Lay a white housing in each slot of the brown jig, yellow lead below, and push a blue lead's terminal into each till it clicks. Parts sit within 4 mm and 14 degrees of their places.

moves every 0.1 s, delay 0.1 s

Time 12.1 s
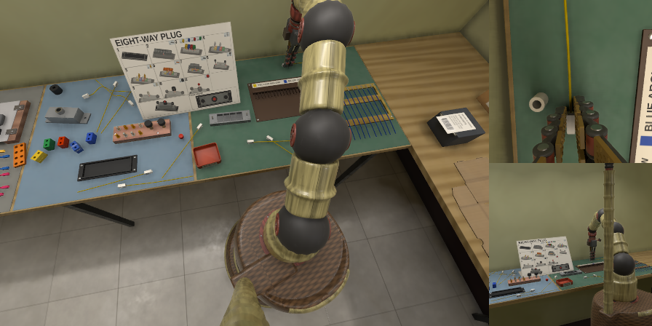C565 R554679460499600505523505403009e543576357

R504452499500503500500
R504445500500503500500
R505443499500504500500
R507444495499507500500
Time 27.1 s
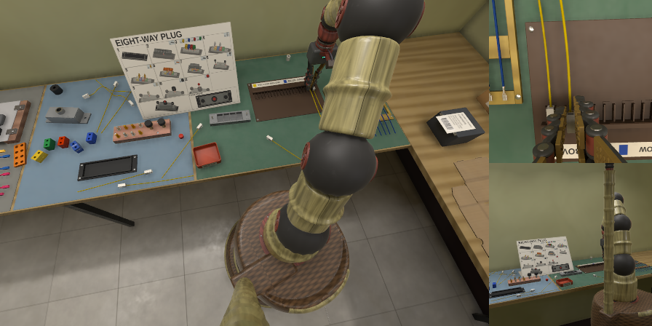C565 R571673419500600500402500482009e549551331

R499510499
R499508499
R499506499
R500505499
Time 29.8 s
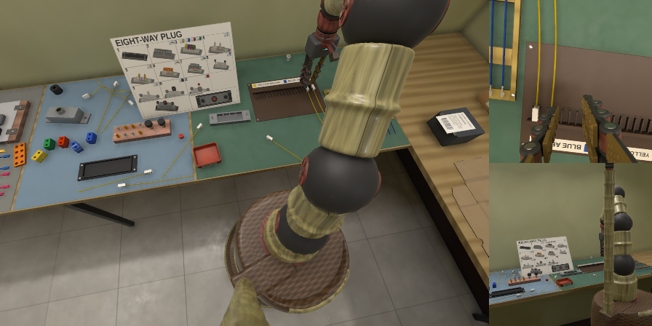C565 R563658408500600501406500465028e544541316

R468498454499489500500
R469499453499489500500
R469499453499489501500
R469499453499489501500
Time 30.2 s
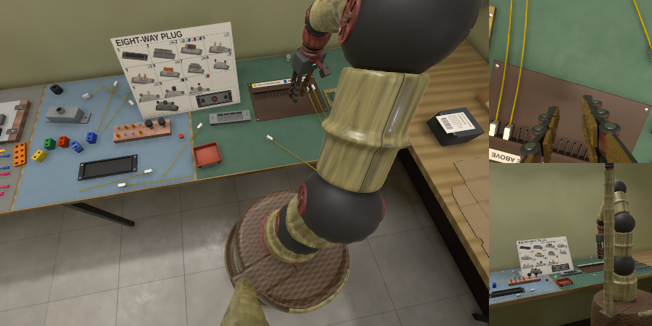C565 R550658389501600501413501450028e538535299

R469499453499489500500
R468501454499488500500
R469505455499488501500
R475516463499488501500
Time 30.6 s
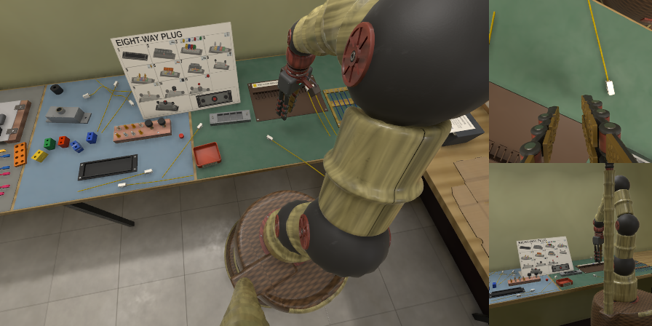C565 R537658371501600501422501437028e535532283

R482526472499488501500
R490527484499490501500
R496520493500494501500
R500509498
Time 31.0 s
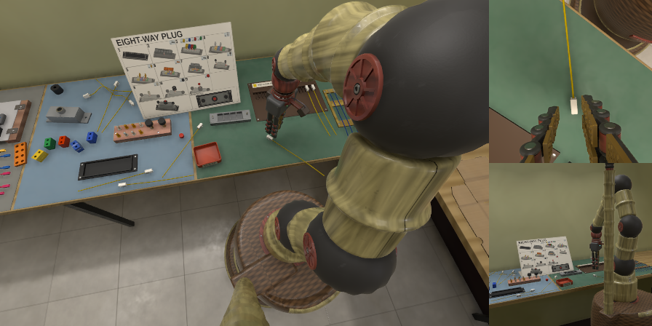C565 R529667359501600500434501425028e534532278

R501502499500499500500
hold
hold
hold
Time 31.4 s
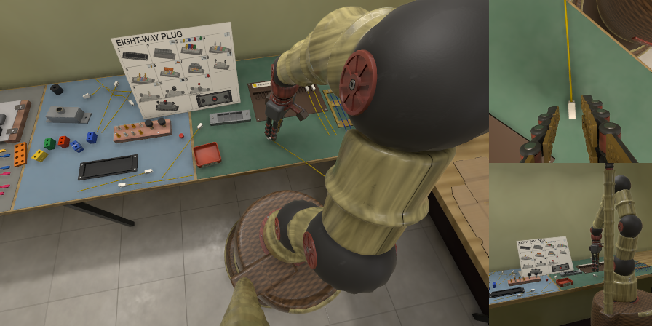C565 R529670359501600500436501423028e534533279

hold
hold
R501499500
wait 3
R500507498500500500490
R499516498
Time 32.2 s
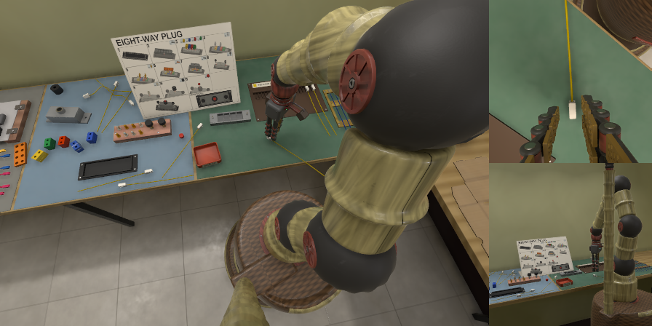C565 R529670359501600500436501423028e534533280

R499519498
R500515499500499501500
R501512499
R501510499
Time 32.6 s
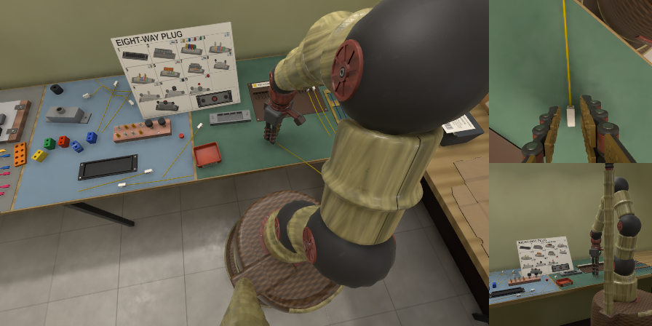C565 R528677358500600500436500423022e534534285

R500506500
R500501500
hold
R501498499500500500490
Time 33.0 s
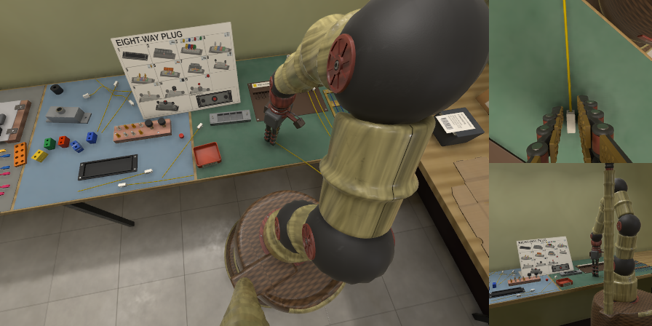C565 R528680358500600500436500423018e533535287

hold
hold
hold
hold
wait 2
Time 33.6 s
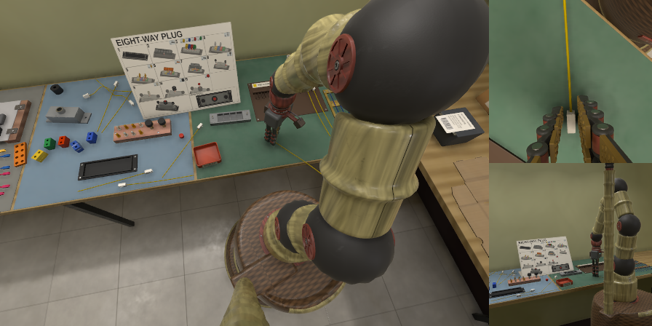C565 R529680358500600500436500423018e533535287

hold
hold
hold
R500499499500500500497
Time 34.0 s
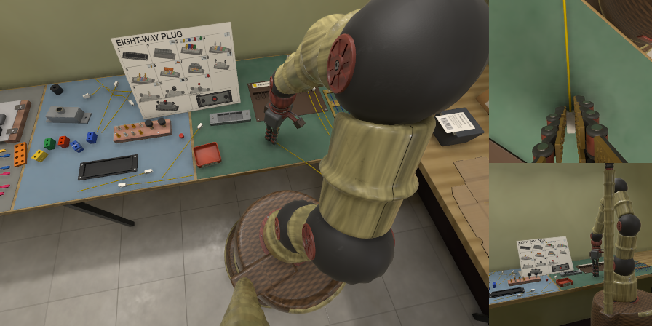C565 R529680358500600500436500423009e533535287

hold
hold
R501489499
R502479498500501500500
